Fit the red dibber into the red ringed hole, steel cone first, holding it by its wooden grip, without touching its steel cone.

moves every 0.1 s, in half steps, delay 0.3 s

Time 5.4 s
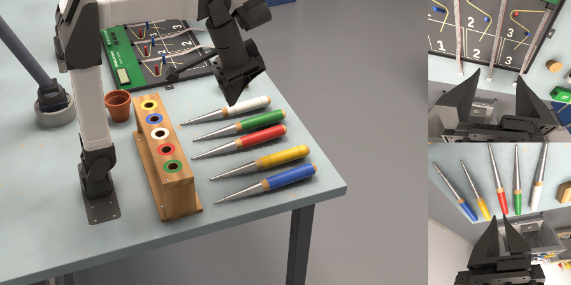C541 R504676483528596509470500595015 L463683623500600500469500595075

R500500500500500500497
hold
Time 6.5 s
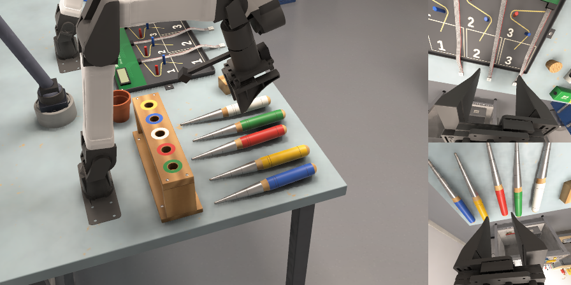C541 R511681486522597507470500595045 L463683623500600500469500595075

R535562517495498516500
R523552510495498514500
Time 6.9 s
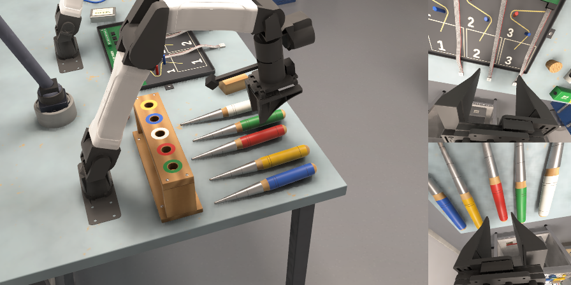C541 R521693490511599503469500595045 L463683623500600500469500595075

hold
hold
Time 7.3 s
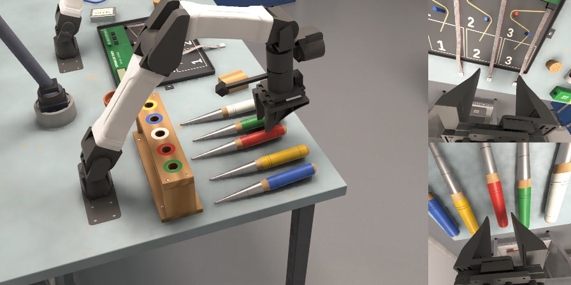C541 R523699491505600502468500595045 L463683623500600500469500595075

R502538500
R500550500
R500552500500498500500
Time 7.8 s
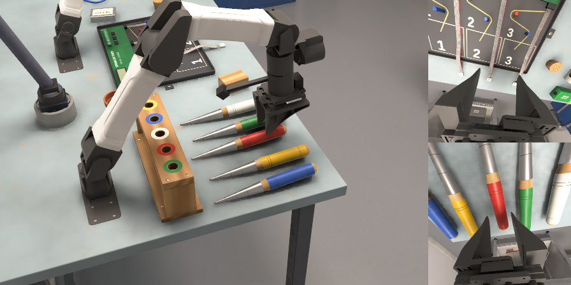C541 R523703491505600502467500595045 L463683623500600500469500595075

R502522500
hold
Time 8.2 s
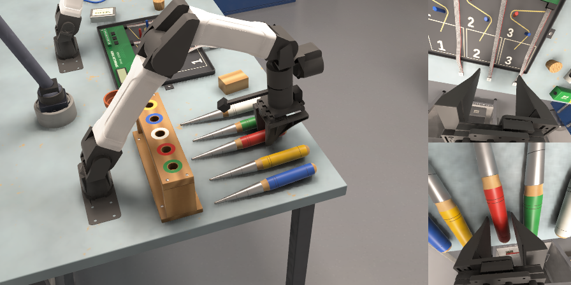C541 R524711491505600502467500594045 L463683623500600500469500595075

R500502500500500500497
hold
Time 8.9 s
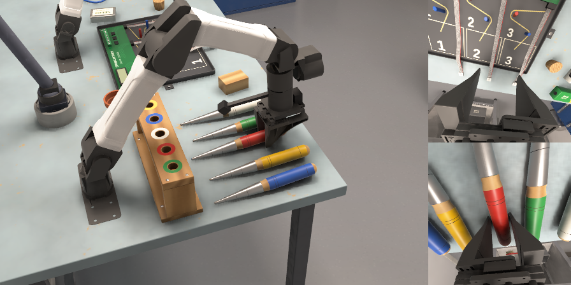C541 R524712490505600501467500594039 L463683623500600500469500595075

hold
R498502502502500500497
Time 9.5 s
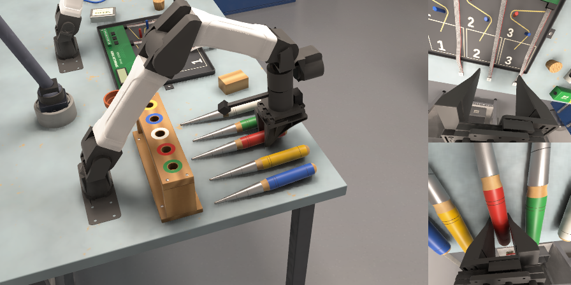C541 R524712490506600501467501594030 L463683623500600500469500595075

hold
R498490500
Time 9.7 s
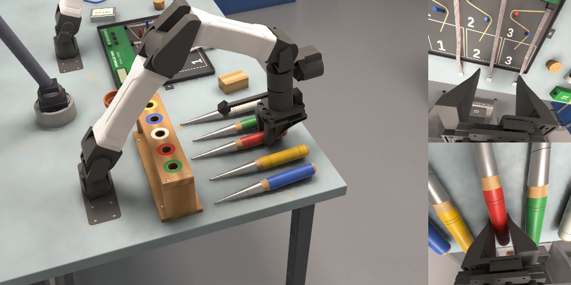C541 R524712490505600501467500594028 L463683623500600500469500595075

R494468500
R486438497502500498500
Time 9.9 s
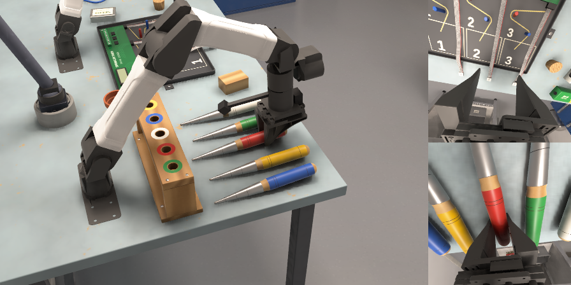C541 R524712491505600501467500594027 L463683623500600500469500595075

R474406494502500494500
R459390489503498492500
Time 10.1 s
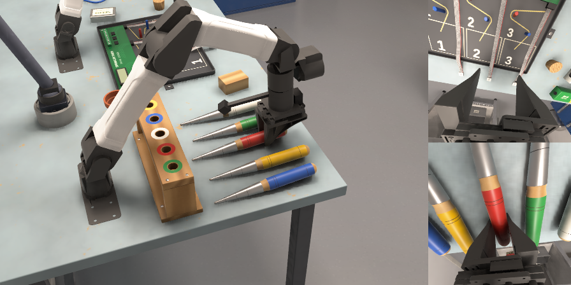C541 R524712491505600501467500594027 L463683623500600500469500595075

R445390482505500488500
R432398475507500482500
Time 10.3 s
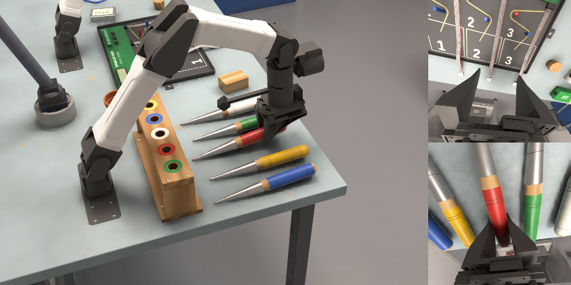C541 R523707490505600502467500594027 L463683623500600500469500595075

R422404470508500476500
R416420468510500475500
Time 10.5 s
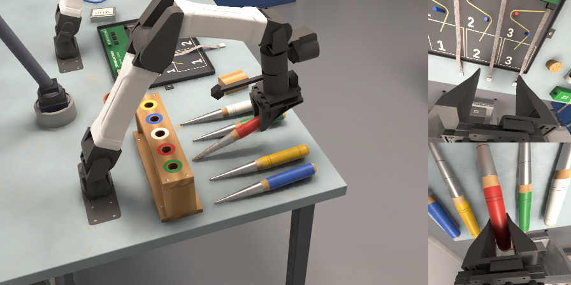C541 R521700490508600502467500594027 L463683623500600500469500595075

R418436470510500473500
R430456475510500473500
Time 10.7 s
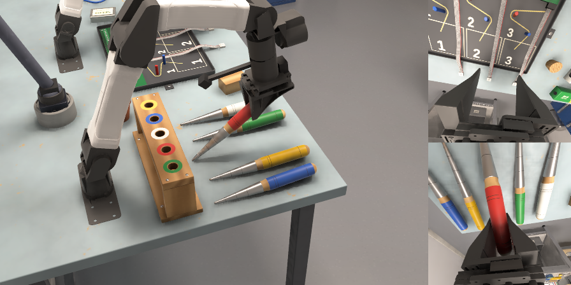C541 R514687488514599505467500594027 L463683623500600500469500595075

R445472480508500476500
R465484487505500484500
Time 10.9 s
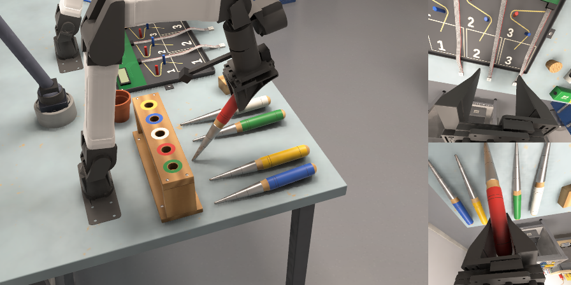C541 R507679485522597508467500594027 L463683623500600500469500595075

R480492493
hold
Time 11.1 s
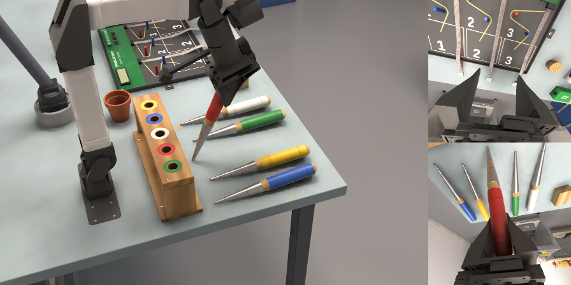C541 R500675482531594511466500594027 L463683623500600500469500595075

hold
hold
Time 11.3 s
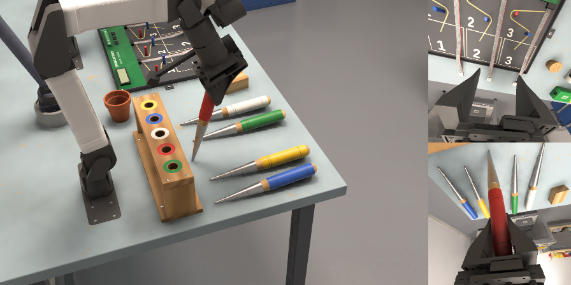C541 R496673481536592513466500594027 L463683623500600500469500595075

R500500500500500500490
R500496500500500498490
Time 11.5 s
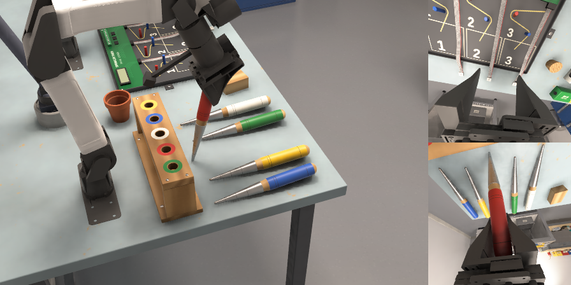C541 R495673481537592513466500594027 L463683623500600500469500595075

R496478498502500494490
R490454493505500490500
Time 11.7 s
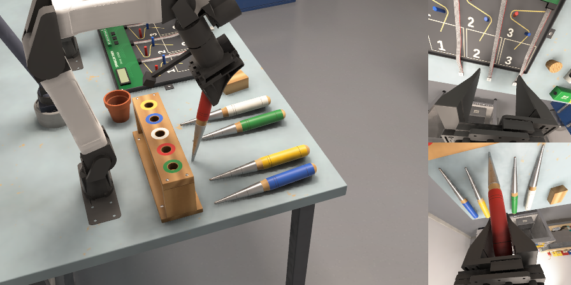C541 R495673481537592513466500594027 L463683623500600500469500595075

R485424489505500484500
R481404483507500480500
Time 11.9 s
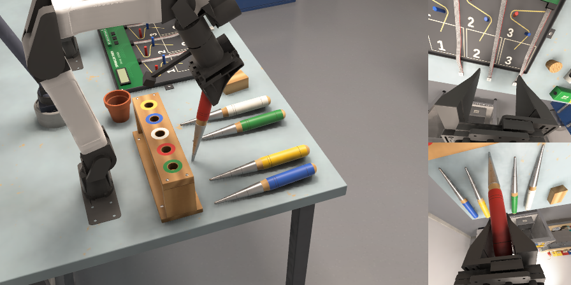C541 R495672481537592513466500594027 L463683623500600500469500595075

R478394476508502478500
R474394470508506476500
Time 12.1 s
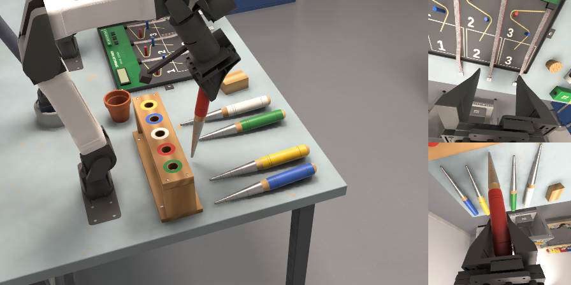C541 R494669480539591514466500594027 L463683623500600500469500595075

R469398462508510476500
R461406455508514476500
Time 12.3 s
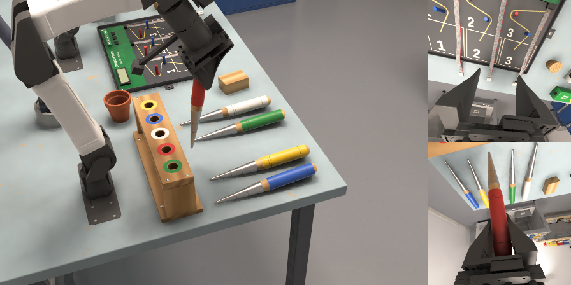C541 R492658478546587517467500594027 L463683623500600500469500595075

R454422445506518476500
R446438438506522476500
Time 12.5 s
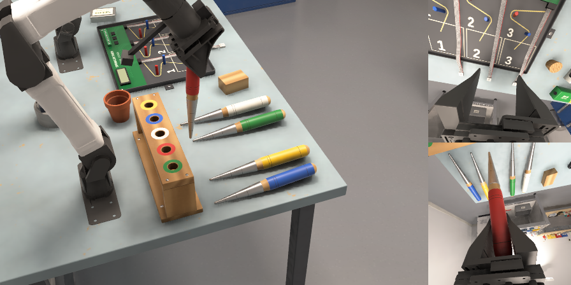C541 R489649475552584517469500595027 L463683623500600500469500595075

R442460440505524480500
R445480450503524484500
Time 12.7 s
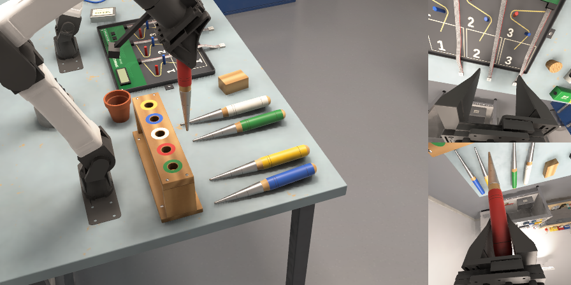C541 R485641470558580516474500597027 L463683623500600500469500595075

R458494465503518488500
R474500478501512490500
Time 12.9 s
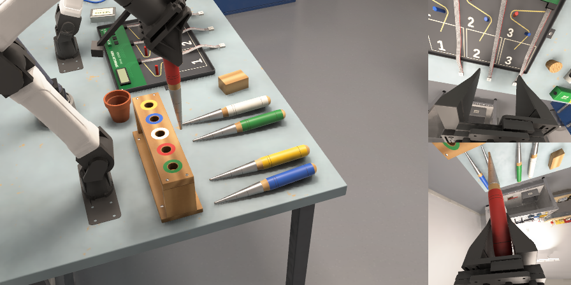C541 R481637466563576513480500598027 L463683623500600500469500595075

R487496489501506492500
R496496496500502494500
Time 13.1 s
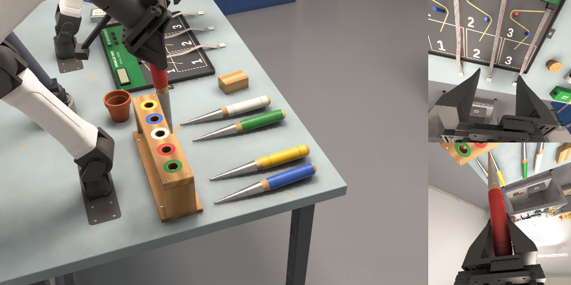C541 R474635460567574507490500600027 L463683623500600500469500595075

hold
hold
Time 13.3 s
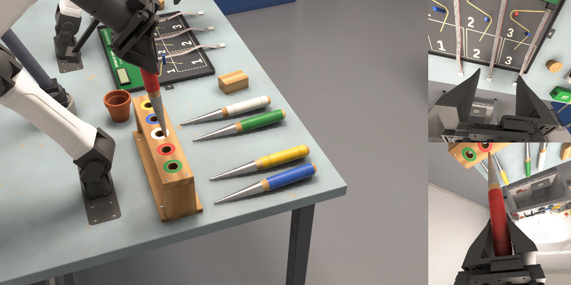C541 R471636458569573504493500600027 L463683623500600500469500595075

hold
R512498497500502494500
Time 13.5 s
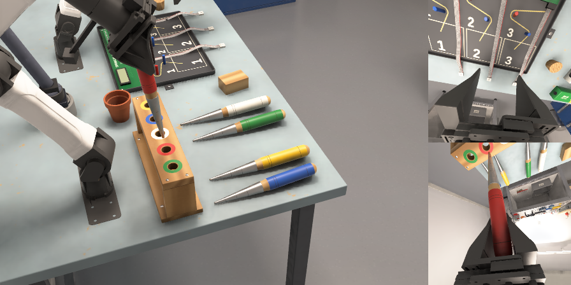C541 R470636457569572503495500600027 L463683623500600500469500595075

R514504495500504496500
R516512495500504496500
R518518497500502498500
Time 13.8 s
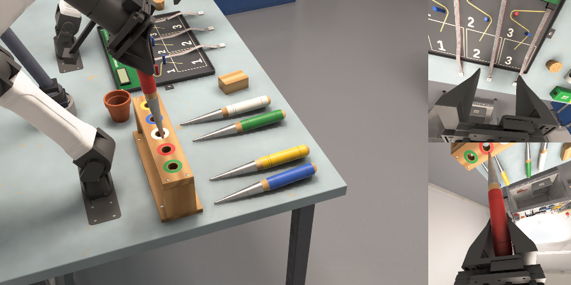C541 R470636457569572503495500600027 L463683623500600500469500595075

R520528499500502498500
R520534499500502498500
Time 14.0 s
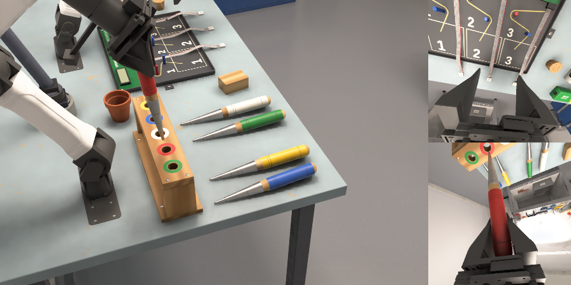C541 R470637456569573502497500600027 L463683623500600500469500595075

R520542499500502500500
R520548499500500500500
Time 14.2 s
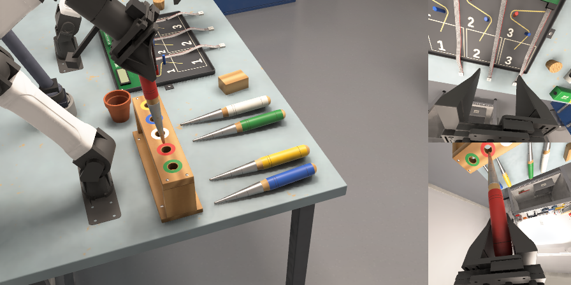C541 R470639456568574502497500600027 L463683623500600500469500595075

R518552501500500500500
R518552501500500502500
